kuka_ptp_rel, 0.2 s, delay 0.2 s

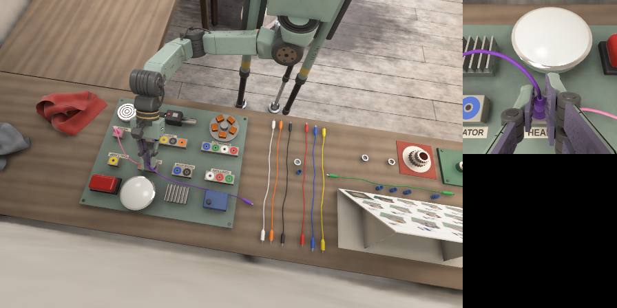R joints 99 76 -65 102 -99 73 -1, 692 -411 73, 69 -2 -72, -4 -100 0, 11. Torso joints 567. Base. Camera 893 -151 772, -35 -1 -94, -12 99 4

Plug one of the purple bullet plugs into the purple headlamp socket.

PTP_REL {A1 0.04, A2 -0.03, A3 -0.15, A4 0.17, A5 -0.24, A6 -0.11, A7 0.08}
GRIP(5.2)
